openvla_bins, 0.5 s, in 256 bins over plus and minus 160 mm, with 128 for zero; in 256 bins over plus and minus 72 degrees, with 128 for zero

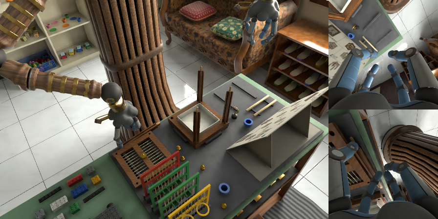R -162 84 1183, 15 53 84, 39 -81 44, 98, tips 0 -101 179, 17 0 179, 0 17 179, -17 0 179. L 423 -326 1123, 7 68 73, -65 -52 55, 46, tips 0 33 179, 33 0 179, 0 -32 178, -33 0 179. Base. Camera 973, -7 -68 -73

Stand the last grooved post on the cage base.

129 127 129 128 128 128 109 128 136 128 128 128 128 128 128 128 128 128 128 128 128 128 128 128 128 60 128 128 128 128 128 128 128 128 128 128 128 128 128 128 128
